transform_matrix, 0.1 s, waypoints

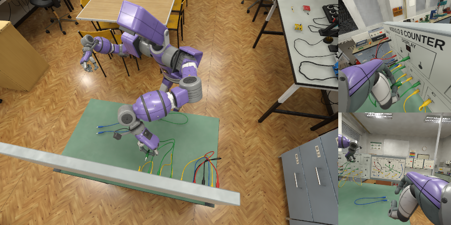R 377 -345 231, 22 62 -75, 88 20 42, 9, tips 18 30 106, 18 65 108, 6 43 74, -10 40 66. L 597 337 294, 32 4 -95, 30 -95 7, 0, tips 18 -35 107, 19 -56 109, 6 -45 63, -10 -43 56. Base. Camera 680 553 1018, -37 -32 -87, -59 80 -4
right matrix: -0.416 0.883 0.217 0.377 0.755 0.202 0.624 -0.345 0.507 0.423 -0.751 0.231; gripper: 0.009; thumb: 0.018 0.030 0.106; index: 0.018 0.065 0.108; middle: 0.006 0.043 0.074; ring: -0.010 0.040 0.066
left matrix: 0.897 0.303 0.320 0.597 0.308 -0.951 0.036 0.337 0.315 0.066 -0.947 0.294; gripper: 0.000; thumb: 0.018 -0.035 0.107; index: 0.019 -0.056 0.109; middle: 0.006 -0.045 0.063; ring: -0.010 -0.043 0.056
base: 0.000 0.000 0.000

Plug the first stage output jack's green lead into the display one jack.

right matrix: -0.415 0.884 0.213 0.378 0.753 0.203 0.626 -0.344 0.511 0.420 -0.750 0.232
left matrix: 0.808 0.453 0.376 0.614 0.418 -0.891 0.175 0.357 0.414 0.015 -0.910 0.297; thumb: 0.021 -0.059 0.090; index: 0.024 -0.034 0.091; ring: -0.010 -0.044 0.056
